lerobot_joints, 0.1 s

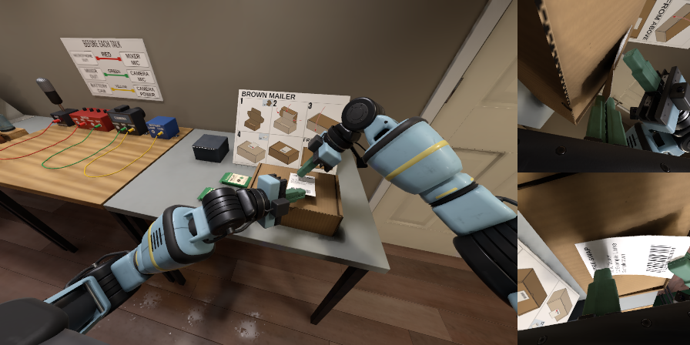R joints 111 11 -58 60 86 -88 136, 646 -8 120, 0 51 -86, -100 1 1, 0. L joints 68 24 -44 122 -153 53 -56, 554 -6 120, 67 -69 -27, 37 -1 93, 0. Torso joints 313. Base. Camera 226 21 445, 75 19 -63, 24 -97 0
{"right_j1.pos": 111.5, "right_j2.pos": 10.7, "right_j3.pos": -58.2, "right_j4.pos": 59.7, "right_j5.pos": 86.5, "right_j6.pos": -87.7, "right_j7.pos": 135.6, "right_grip.pos": 0, "left_j1.pos": 68.3, "left_j2.pos": 23.6, "left_j3.pos": -43.6, "left_j4.pos": 121.6, "left_j5.pos": -152.6, "left_j6.pos": 52.6, "left_j7.pos": -55.7, "left_grip.pos": 0, "t1.pos": 313.2, "forward.pos": 0.0, "left.pos": 0.0, "turn_left.pos": 0.0}

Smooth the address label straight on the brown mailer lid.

{"right_j1.pos": 110.1, "right_j2.pos": 11.5, "right_j3.pos": -58.3, "right_j4.pos": 61.1, "right_j5.pos": 86.0, "right_j6.pos": -87.0, "right_j7.pos": 135.6, "right_grip.pos": 0, "left_j1.pos": 68.4, "left_j2.pos": 23.6, "left_j3.pos": -43.6, "left_j4.pos": 121.5, "left_j5.pos": -152.7, "left_j6.pos": 52.6, "left_j7.pos": -55.7, "left_grip.pos": 0, "t1.pos": 313.2, "forward.pos": 0.0, "left.pos": 0.1, "turn_left.pos": 0.0}
